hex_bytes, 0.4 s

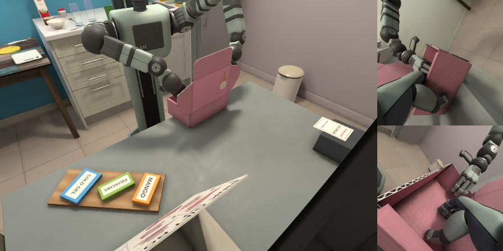R 7 545 723, 5 100 -5, 78 0 63, 47, tips 13 12 104, 17 72 105, 3 70 105, -10 71 103. L 117 530 815, 6 95 -31, 78 15 61, 15, tips 14 -33 101, 18 -61 105, 3 -60 106, -10 -59 102. Base. Camera 1379, -2 65 76, 100 3 0

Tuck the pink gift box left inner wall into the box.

8008008008008008006518008008008008008008008008008008008007EE7F97D08A14E0890FFF80280180D80781E7F38018237F87FB81C7FF800800800
